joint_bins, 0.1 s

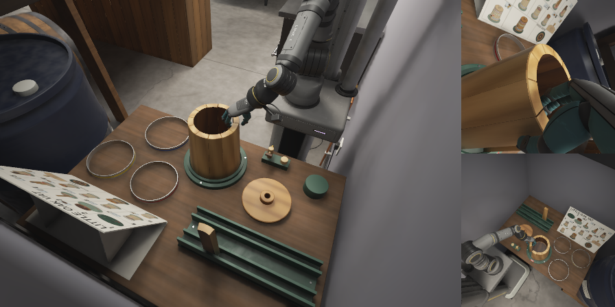R joints -12 -2 -20 133 -54 49 85, 358 -146 991, -23 -13 -96, 50 -87 0, 29, tips 13 18 104, 20 60 105, 6 60 106. Torso joints 575. Base. Camera 895 71 1557, -57 -25 -78, -42 91 2

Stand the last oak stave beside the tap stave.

128 128 128 128 128 128 128 101 128 128 128 128 128 128 128 128 128 128 128 128 128
